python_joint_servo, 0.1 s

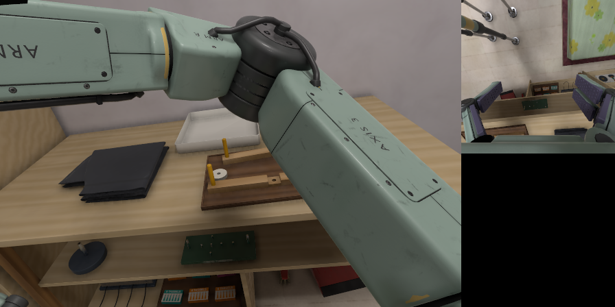R joints -27 113 -69 104 -61 103 -42, 263 429 197, 0 0 -100, 0 100 0, 120. Torso joints 550. Base. Camera 196 154 417, 84 21 -51, 16 -98 -15
arm.servo_j([-0.465, 1.980, -1.198, 1.812, -1.072, 1.803, -0.728])
arm.gripper.move(0.120)
torso.move(0.550)
base.move(0.000, 0.000, 0.000)

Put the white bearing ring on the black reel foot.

arm.servo_j([-0.461, 1.978, -1.196, 1.814, -1.072, 1.802, -0.729])
base.move(0.049, -0.014, -0.001)
